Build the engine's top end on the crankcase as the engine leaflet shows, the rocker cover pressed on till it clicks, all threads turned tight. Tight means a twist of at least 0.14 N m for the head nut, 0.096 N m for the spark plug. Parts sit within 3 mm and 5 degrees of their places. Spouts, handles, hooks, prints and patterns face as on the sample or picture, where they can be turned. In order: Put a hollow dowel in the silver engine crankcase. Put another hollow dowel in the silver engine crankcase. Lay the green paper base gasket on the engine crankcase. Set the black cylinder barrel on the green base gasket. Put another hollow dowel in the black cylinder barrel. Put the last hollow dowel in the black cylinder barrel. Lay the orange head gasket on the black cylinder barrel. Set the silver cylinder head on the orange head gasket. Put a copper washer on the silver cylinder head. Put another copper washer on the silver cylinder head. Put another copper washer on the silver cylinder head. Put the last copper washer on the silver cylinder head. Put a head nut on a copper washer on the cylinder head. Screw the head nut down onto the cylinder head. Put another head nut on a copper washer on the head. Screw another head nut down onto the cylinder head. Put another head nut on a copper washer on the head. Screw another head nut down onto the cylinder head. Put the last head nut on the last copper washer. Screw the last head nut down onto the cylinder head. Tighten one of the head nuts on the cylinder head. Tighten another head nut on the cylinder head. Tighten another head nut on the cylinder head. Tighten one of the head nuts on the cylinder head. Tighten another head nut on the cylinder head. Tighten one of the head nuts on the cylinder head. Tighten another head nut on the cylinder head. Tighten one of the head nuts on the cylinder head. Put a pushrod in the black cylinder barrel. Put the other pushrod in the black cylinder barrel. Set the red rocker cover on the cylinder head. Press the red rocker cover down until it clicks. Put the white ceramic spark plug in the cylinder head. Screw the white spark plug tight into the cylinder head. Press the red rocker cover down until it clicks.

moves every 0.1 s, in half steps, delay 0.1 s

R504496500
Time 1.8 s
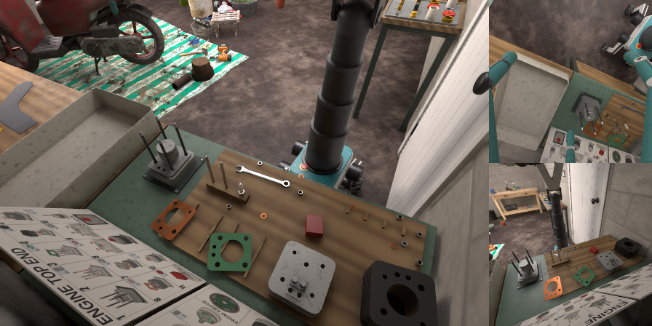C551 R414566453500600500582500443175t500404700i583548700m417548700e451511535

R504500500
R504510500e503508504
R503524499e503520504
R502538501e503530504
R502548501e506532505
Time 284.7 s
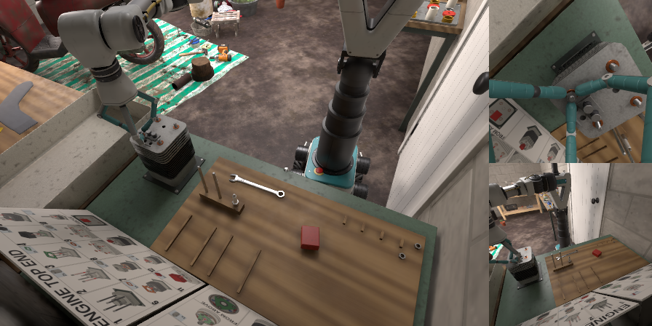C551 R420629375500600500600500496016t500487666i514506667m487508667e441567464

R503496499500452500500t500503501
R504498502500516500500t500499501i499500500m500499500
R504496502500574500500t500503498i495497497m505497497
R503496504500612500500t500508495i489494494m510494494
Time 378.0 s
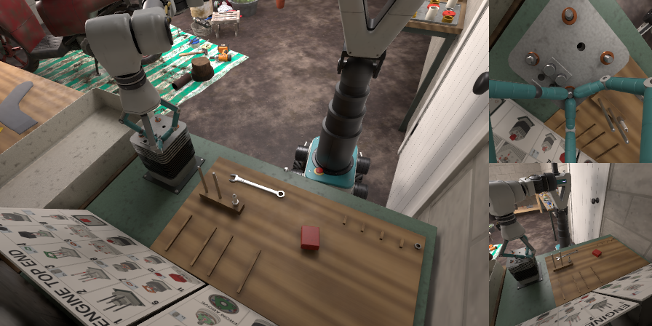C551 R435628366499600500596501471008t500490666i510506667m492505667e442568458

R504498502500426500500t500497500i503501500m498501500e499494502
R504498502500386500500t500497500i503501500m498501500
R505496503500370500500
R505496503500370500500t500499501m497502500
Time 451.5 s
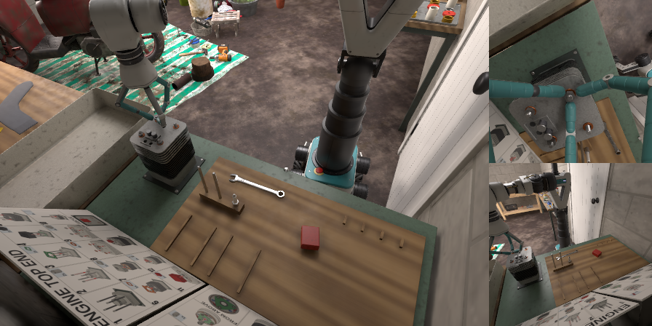C551 R429628390500600500598500519018t500485667i513508668m487508668e443562481

R503498499500350500500
R504498502499352502500
R504498502499376502500
R503496504499420502500
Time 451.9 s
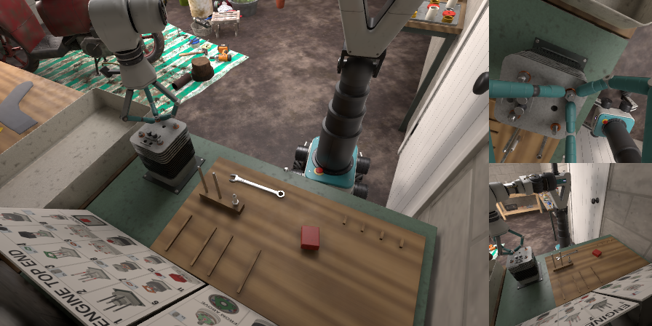C551 R429628389500600500552500585018t500485667i513508668m487508668e443562480

hold
hold
hold
hold
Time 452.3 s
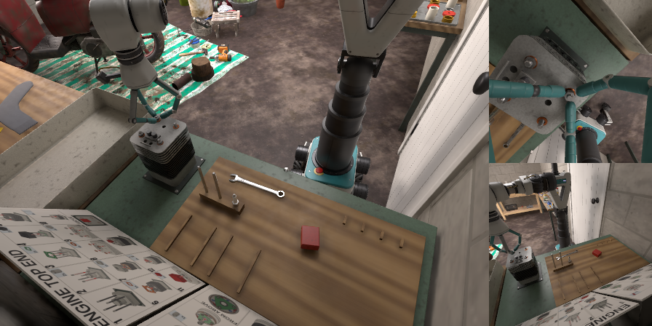C551 R428628390500600499529500596018t500485667i513508668m487508668e443562481

R503498499t500503500i497499500m502498500
R503500499500508500500t500505500i496497500m504497500
R503500499500546500500t500505500i496497500m504497500
R504498502500592500500t500501499i499499499m501500499
R504498502500626500500t500504497i495497497m505498497
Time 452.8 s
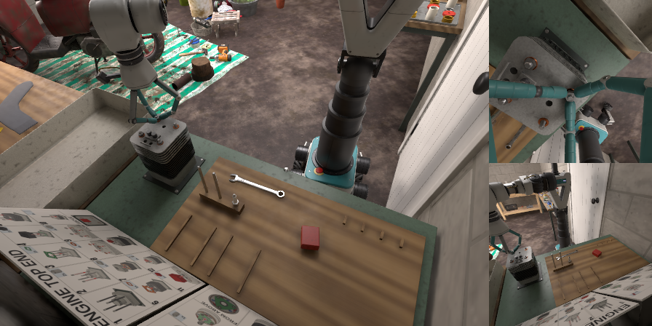C551 R428629389500600499535500594011t500489668i510506668m490505668e443562481

R503498504500642500500t500508494i490495493m509495493
R504496502500646500500t500511493i487494492m512493492
R504496502500648500500t500510494m511493493
R504496502500648500500i489494493
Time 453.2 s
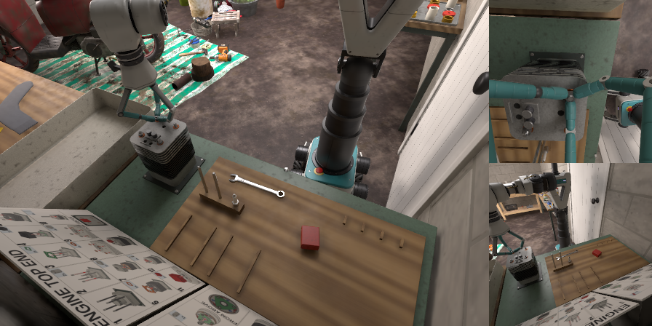C551 R428629389500600500589500546009t500490666i509505666m490505666e443562481

R504494502500648500500t500509495
R504494502500650500500
R504494502498650499500
R504494502498650499500
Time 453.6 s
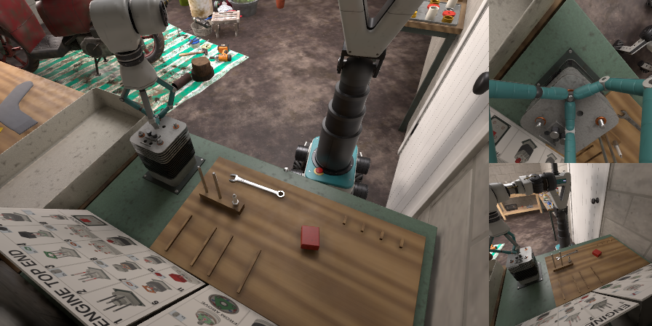C551 R428629389500600500594500466008t500490666i509506666m490505666e443562480

R504494502500648500500
R504494502500648500500
R504494502500648500500
R504494502500650500500
